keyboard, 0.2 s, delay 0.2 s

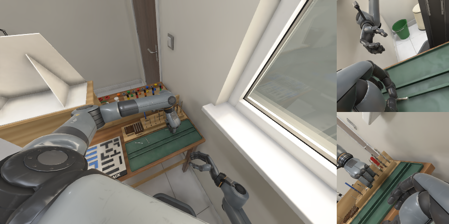R 126 609 209, -95 17 26, 29 16 94, 30, tips 17 23 123, 26 70 125, 6 70 124, -15 70 121. L 13 603 394, -14 99 8, -66 -15 74, 0, tips 17 -39 107, 24 -51 109, 6 -45 65, -13 -42 57. Base. Head 20 48. Camera 666, 0 74 67, 100 0 0

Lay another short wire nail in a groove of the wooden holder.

L> a35 r2 s10 k2 e12
